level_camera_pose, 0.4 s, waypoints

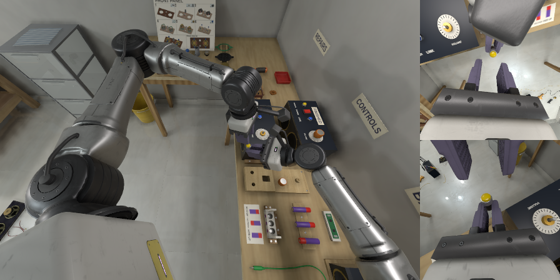R 147 479 240, -77 51 39, 42 -6 90, 11. L 112 408 261, 23 97 -12, -46 0 -89, 32. Base. Camera 653, 0 86 51, 100 0 0
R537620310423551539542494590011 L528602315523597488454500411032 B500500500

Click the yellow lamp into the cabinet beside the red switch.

R535618311420542542546500589000 L528603315523597488454500411032
